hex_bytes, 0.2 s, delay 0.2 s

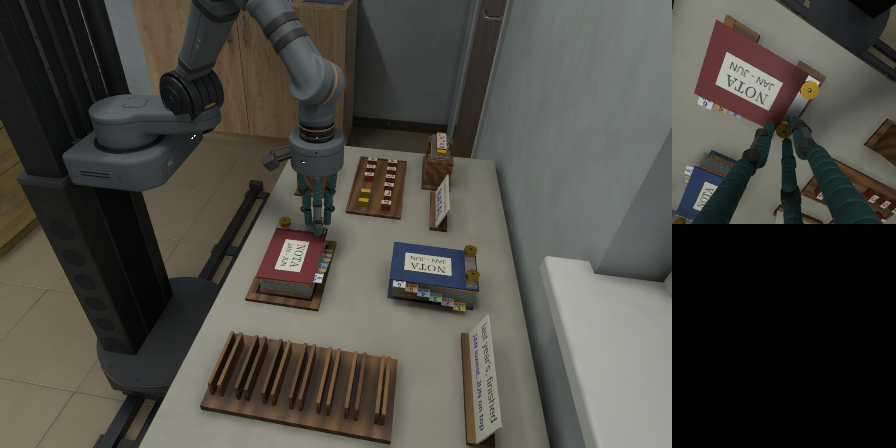R -28 574 731, 0 100 -1, -88 0 47, 30. Base. Camera 655, 1 62 78, 100 -2 0

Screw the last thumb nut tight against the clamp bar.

80080080080C80F29AC4B800800800
